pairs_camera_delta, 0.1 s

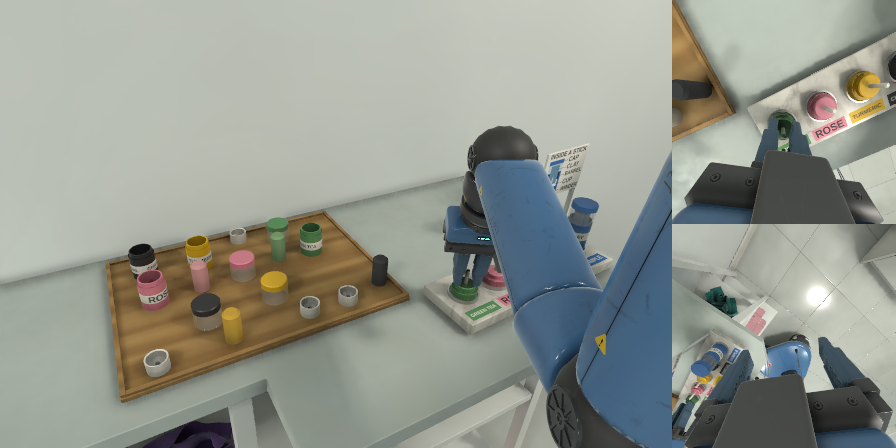R 662 -113 736, -1 86 51, 97 13 -21, 94. L 205 78 685, 2 71 70, 99 7 -10, 18. Base. Camera 475, 1 -86 -51

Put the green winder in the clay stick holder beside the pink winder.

R: position x=+0 y=+0 z=+0 | L: position x=+0 y=+0 z=+0 rotation rx=+0.1 ry=+0.0 rz=-0.1 | base forward=+0 left=+0 turn_left=+0.0
